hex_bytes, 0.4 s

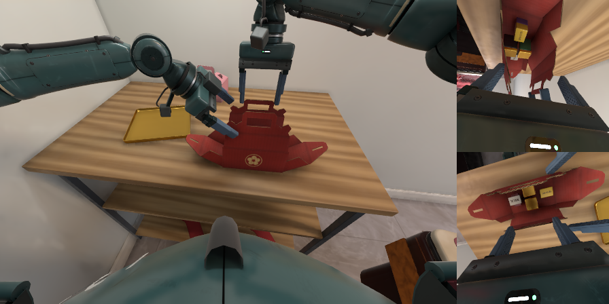R 79 210 391, -1 99 -14, -99 1 12, 77. L 5 241 363, 67 72 19, -6 -20 98, 110. Base. Head -1 46. Camera 1178, 0 72 69, 100 0 0

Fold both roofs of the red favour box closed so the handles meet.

80A8018027FA8377F655981A803851AA87F6808000800800800800800
